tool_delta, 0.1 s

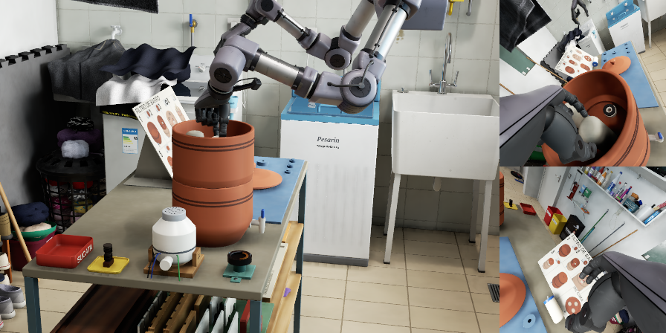R -53 368 2450, 0 100 0, -95 0 -30, 66, tips 15 6 125, 24 87 126, 5 87 126, -11 40 66, -27 38 59. L -75 454 1753, 0 100 0, 38 0 -92, 30, tips 14 -16 124, 23 -76 126, 5 -44 63, -12 -42 56, -28 -39 51. Base. Camera 754, 1 29 96, 100 -2 0

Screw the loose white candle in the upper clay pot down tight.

R500499500500500500499t500500500i500500500m500500500r500500500l500500500 L501502498500500446502t500502500i500497500m500500502r500501502l500501501 B500500500
